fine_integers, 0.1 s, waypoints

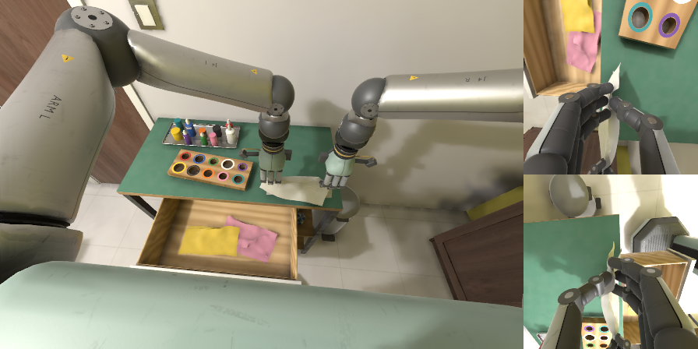R 488 -184 942, -1 0 -100, -100 0 1, 1, tips 0 -7 143, 23 5 145, 0 12 147, -23 5 145. L 489 6 942, 0 -1 -100, 100 -1 0, 0, tips 0 7 144, 23 -5 145, 0 -11 147, -23 -5 145. Base. Head 5 56. Camera 127 5 1492, 55 5 -83, 9 -100 0
48796,-18396,94224,22186,-22153,-32,116,0,-686,14342,2303,527,14549,0,1200,14697,-2303,543,14488,48882,576,94190,22256,22121,-146,25,0,683,14362,2303,-544,14479,0,-1113,14717,-2303,-511,14547,0,0,0,884,9768

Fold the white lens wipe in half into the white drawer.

50057,-18401,93186,22107,-22272,-175,91,0,-334,14123,2303,514,14551,0,578,14482,-2303,574,14460,50024,590,93179,22374,22020,-210,52,0,207,14156,2303,-671,14557,0,-499,14507,-2303,-497,14498,3,-58,-3,792,9748
